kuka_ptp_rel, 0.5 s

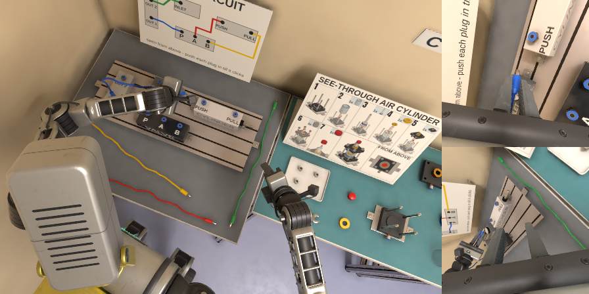R joints 45 73 -42 121 -95 54 -106, 459 -219 194, 50 52 -70, -33 -63 -70, 33. L joints 56 34 -58 99 -145 85 -28, 568 163 117, 58 3 -82, -80 -18 -57, 12. Torso joints 460. Base. Camera 151 -169 1182, 29 10 -95, 51 -86 6

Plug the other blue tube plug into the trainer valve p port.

L: PTP_REL {A1 3.08, A2 9.77, A3 -7.18, A4 17.71, A5 2.22, A6 8.26, A7 -17.38}
L: GRIP(0.0)
